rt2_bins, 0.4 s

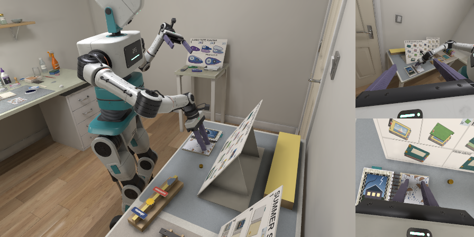R 503 -104 25, 37 -9 -93, -24 -97 0, 42. L 313 314 416, 55 -76 -35, -66 -65 37, 128. Base. Camera 605 -1026 704, -22 85 -49, 97 22 -6

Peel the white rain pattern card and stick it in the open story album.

0 125 123 151 131 135 144 181 128 128 128 128 128 128 0 128 128 128
